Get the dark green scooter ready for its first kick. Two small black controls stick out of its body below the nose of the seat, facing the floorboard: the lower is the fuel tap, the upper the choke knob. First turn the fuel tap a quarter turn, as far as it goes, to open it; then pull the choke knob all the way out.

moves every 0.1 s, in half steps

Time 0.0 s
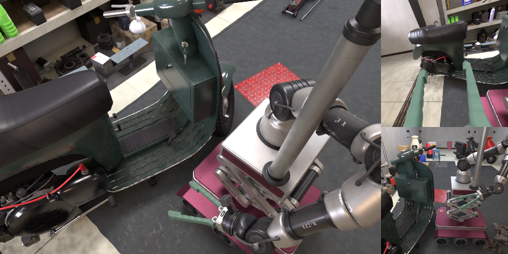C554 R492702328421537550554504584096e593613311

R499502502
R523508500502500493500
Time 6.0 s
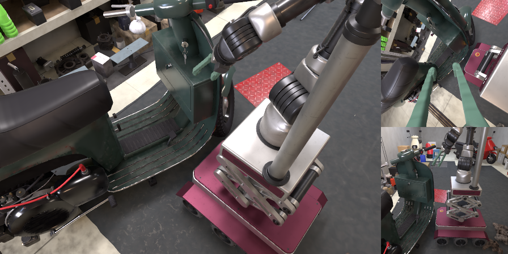C554 R509662420474585546594534491045e600568409

R412578588501558504500
R411580586505552505500
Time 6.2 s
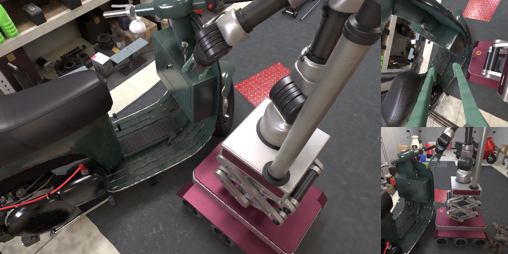C554 R500670429484585551589535471045e580565400

R407584579507544504500
R404592567508536506500
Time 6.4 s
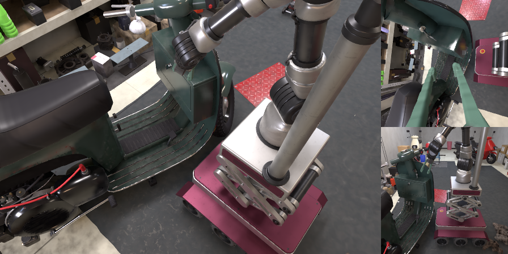C554 R490678438492583555583536458045e559566394

R401598556508526506500e350546460
R398610546505518509500e355562461
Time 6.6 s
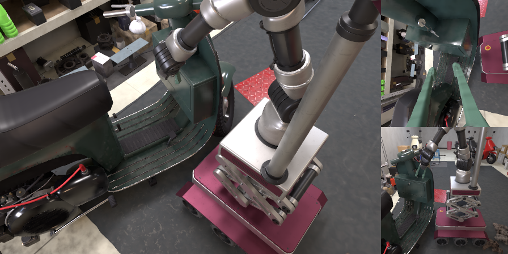C554 R482686443495582557579538452045e540572391

R399622533501512512500
R409628523498506515500
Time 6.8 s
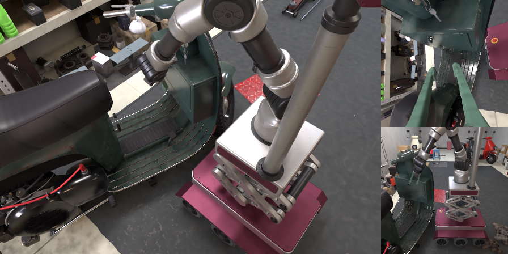C554 R465704450496582557574540447045e524580388

R423628513493500519500
R429628505488496524500
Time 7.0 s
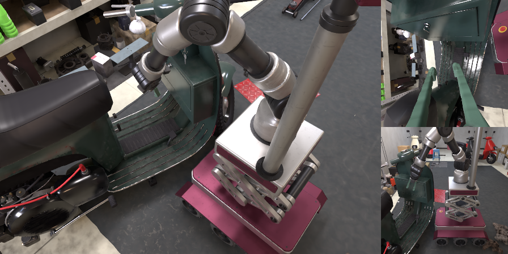C554 R459713451492583555572543445045e511590386

R418644520480492526500
R416652525475490530500
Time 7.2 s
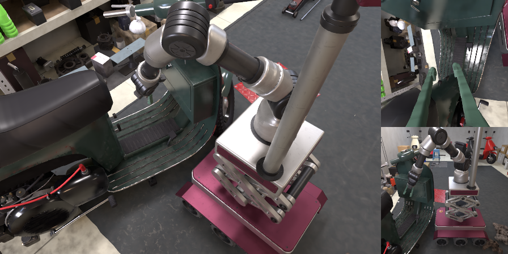C554 R447732455482586548568546443045e500601387

R418650520470490535500
R418646512466488542500
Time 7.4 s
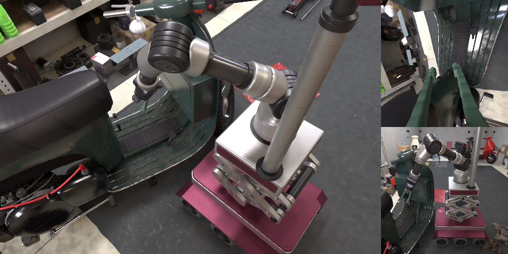C554 R437747457469587537564548440045e491615389

R412650513464488549500
R413650509465490553500
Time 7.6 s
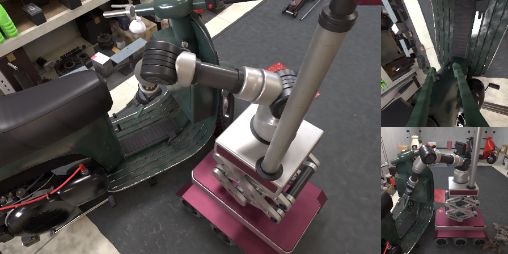C554 R430759458457586528559550437045e483631393

R421640507468492556500
R439620504473494553500
